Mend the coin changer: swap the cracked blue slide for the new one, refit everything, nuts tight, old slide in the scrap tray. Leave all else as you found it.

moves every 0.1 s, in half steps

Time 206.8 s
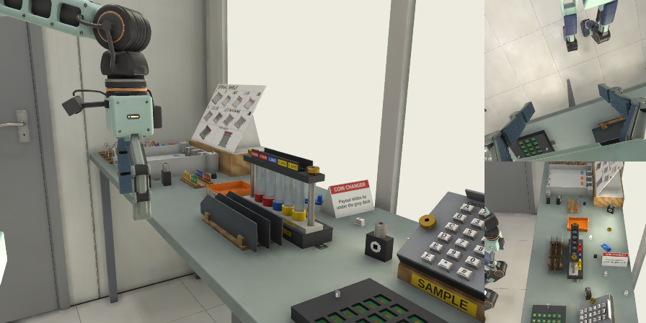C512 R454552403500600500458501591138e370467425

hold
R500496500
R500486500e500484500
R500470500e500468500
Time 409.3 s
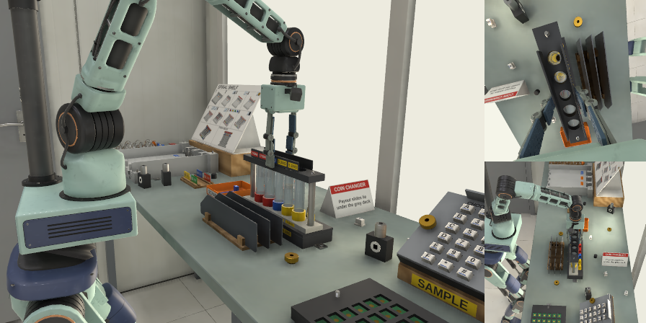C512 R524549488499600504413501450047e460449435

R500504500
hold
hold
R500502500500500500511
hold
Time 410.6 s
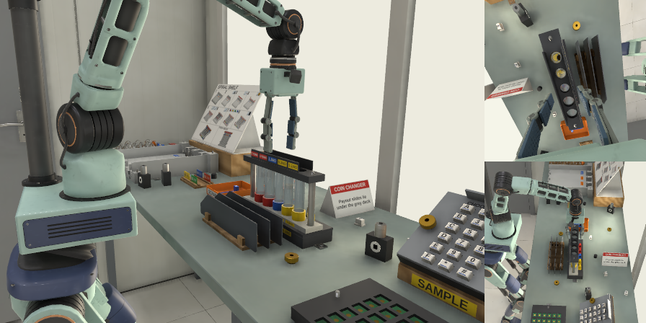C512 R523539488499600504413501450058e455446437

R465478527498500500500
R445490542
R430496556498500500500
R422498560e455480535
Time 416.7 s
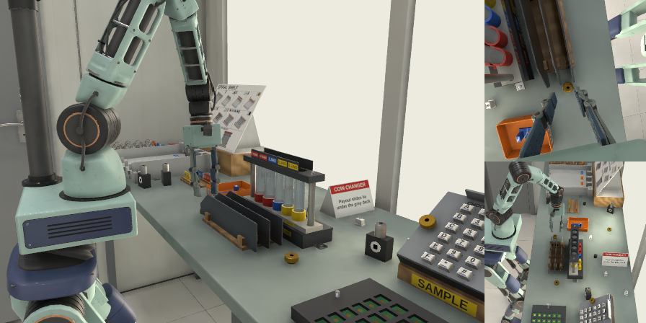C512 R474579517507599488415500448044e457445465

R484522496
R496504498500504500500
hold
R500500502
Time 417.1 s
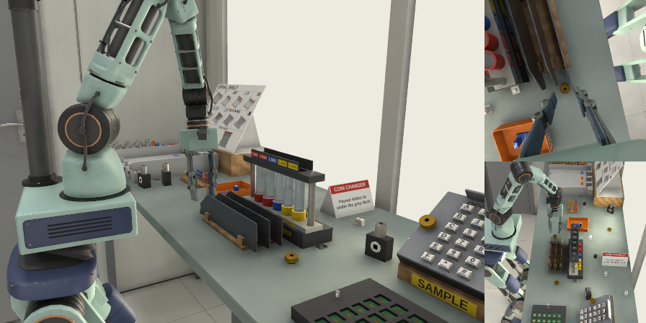C512 R473580516507599487413500451044e457446467

R500506500
R502526498
R502544496e536522517
R502540496e532520515
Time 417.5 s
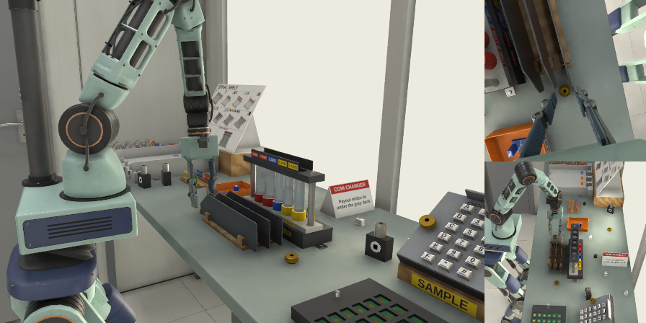C512 R473587516507599487413500451044e461448470

R500528496e520512513
R500514498e508506506
R500504500e500502502
Re498498500
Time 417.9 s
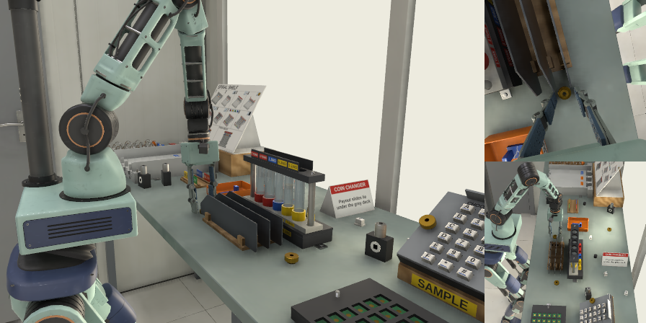C512 R473589515507599487413500451044e464450471

hold
R500500500500500500460
R500500500500500500460
R500500500500500500460
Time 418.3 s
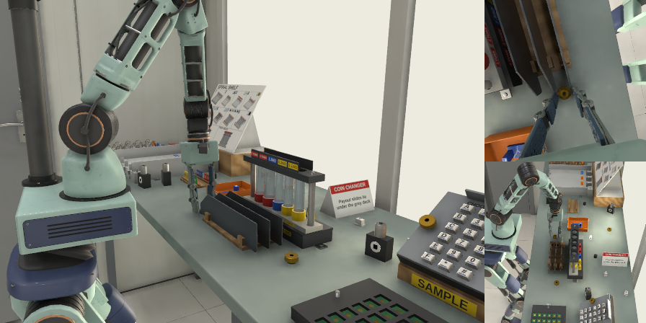C512 R473589515507599488413500451032e464450472

R500500500500500500462
hold
hold
R500498500
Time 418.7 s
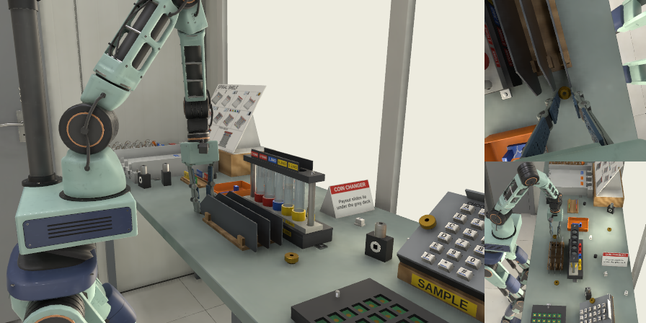C512 R473589515507599488413500451028e464450472

R498492504
R492484510500494500500
R480480517500476500500
R469482521500456500500
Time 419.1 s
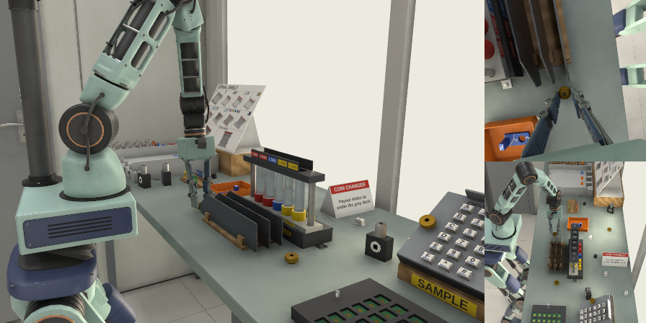C512 R470586518509599489420500440028e462449471

R461490521500438500500
R461500519500434500500
R468508517500442500500
R474516513500456502500e514510510
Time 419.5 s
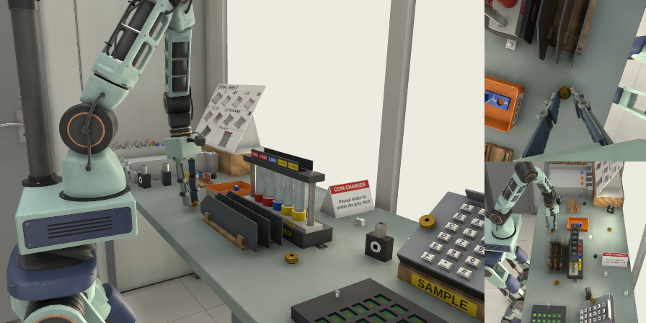C512 R462586522513599493454500411028e460448473

R484520508502474502500e518512511
R492518504502488500500e514510512
R498510500
hold
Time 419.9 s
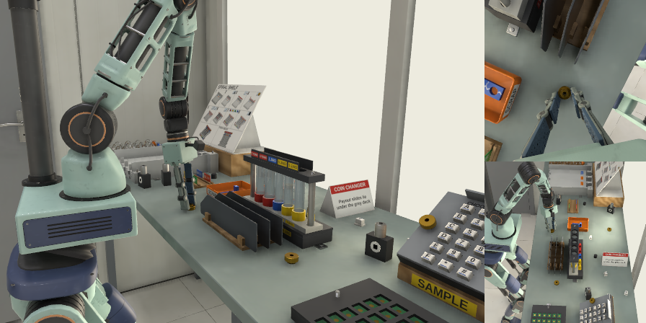C512 R460589523514599495462501407028e463450475

hold
R500502500500500500518
hold
hold
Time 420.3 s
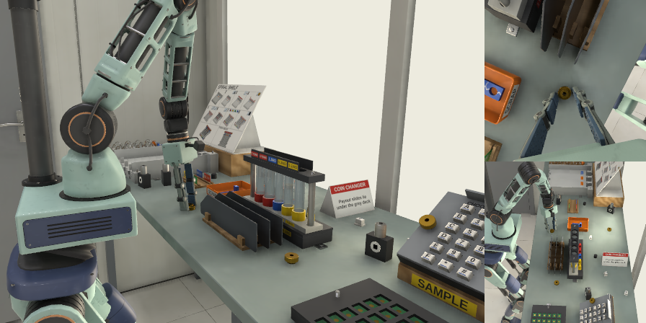C512 R461590523514599495462501407043e463450475

hold
R500498500498500498500
R500492500492500486500
R500488500489500474500
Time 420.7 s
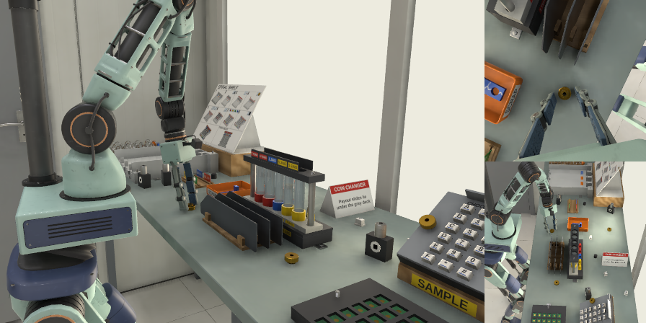C512 R460589523521597492463500407046e461450478

R498488500485502462500
R498492500481502453500
R498496502477500447500
R500500502478500445500
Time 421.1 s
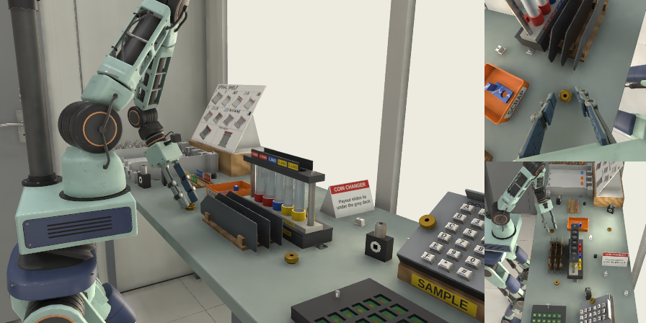C512 R460587523553582478462500408046e454454498

R498502502478500445500
R498502502479498447500
R498504502481498453500e453586603
R498506500485500462500
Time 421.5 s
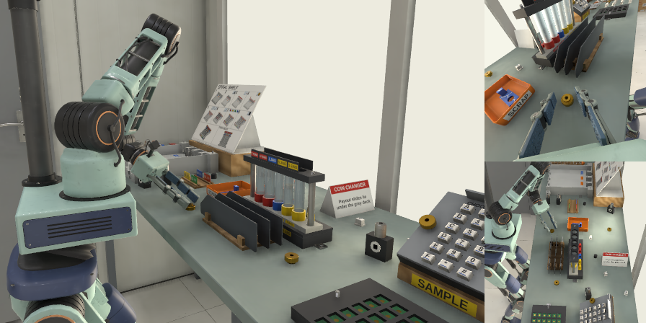C512 R460588524579553468462501407046e444472524

R500506498489500474500
R500504498492500484500
hold
hold
